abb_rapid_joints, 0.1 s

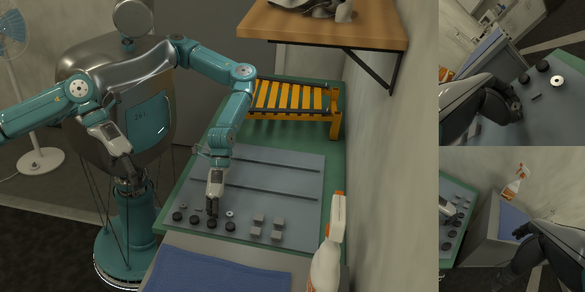R joints 141 86 -100 139 81 -91 63, 401 -340 263, 0 0 -100, 98 -21 0, 96, tips 15 -12 123, 21 106 124, 4 106 125. L joints 93 5 -102 81 68 -41 26, 510 -120 23, 0 -1 -100, -49 87 -1, 16, tips 15 -29 124, 24 -59 126, 6 -61 125. Torso joints 237. Base. Camera 1017 -815 852, -47 68 -57, 82 57 -1
T_ROB_R: MoveAbsJ [141.2,85.6,-100.2,138.8,81.2,-91.4,63.2], vmax, fine, tool0;
T_ROB_R: g_MoveTo 96.0;
T_ROB_R: Set_thumb [15.0,-12.0,123.1];
T_ROB_R: Set_index [21.2,105.7,124.2];
T_ROB_R: Set_middle [4.1,106.3,125.3];
T_ROB_L: MoveAbsJ [92.9,4.6,-102.1,80.7,68.4,-41.2,25.8], vmax, fine, tool0;
T_ROB_L: g_MoveTo 16.4;
T_ROB_L: Set_thumb [15.2,-28.8,124.4];
T_ROB_L: Set_index [24.0,-59.2,125.7];
T_ROB_L: Set_middle [6.3,-61.2,125.5];
Set_torso [237.3];
Set_base [0.0,0.0,0.0];

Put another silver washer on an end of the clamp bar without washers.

T_ROB_R: Set_index [21.2,105.6,124.3];
T_ROB_L: MoveAbsJ [92.9,4.5,-102.1,80.6,68.4,-41.2,25.8], vmax, fine, tool0;
T_ROB_L: g_MoveTo 0.5;
T_ROB_L: Set_thumb [15.2,-34.8,123.4];
T_ROB_L: Set_index [23.8,-59.6,124.6];
T_ROB_L: Set_middle [6.3,-58.2,124.5];
Set_base [0.0,-0.1,0.0];
